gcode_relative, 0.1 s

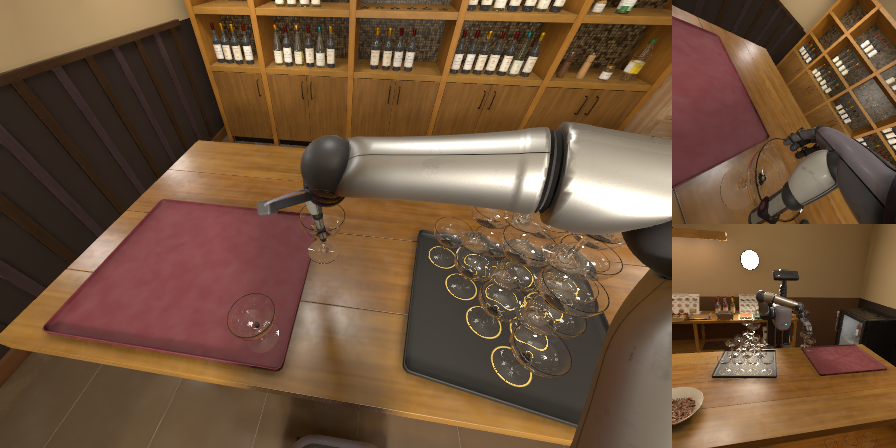R 471 90 1152, 0 0 -100, 95 30 0, 81, tips 8 -9 103, 18 86 103, 3 89 102, -11 86 102. Base. Camera 131 9 1500, 68 9 -72, 13 -99 0

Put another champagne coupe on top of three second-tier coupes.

G91 G1 X5.9 Y-17.8 Z14.9 A0.0 B0.0 C-3.1 S68.1
